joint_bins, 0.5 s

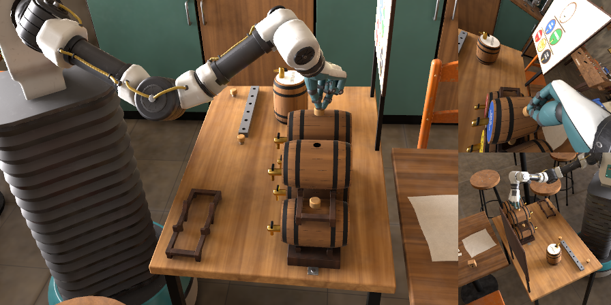R joints 46 50 70 61 -90 -32, 528 -546 289, 0 0 -100, 94 35 0, 0, tips 14 44 123, 23 50 125, 5 50 124, -10 43 57, -22 42 51. Torso joints 368. Base. Camera -51 -1364 918, 30 74 -60, 89 -44 -10

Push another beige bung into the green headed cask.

116 129 168 115 122 177 96 126 99 133 130 151 131 129 150 131 128 127 132 128 126 132 128 128 128 128
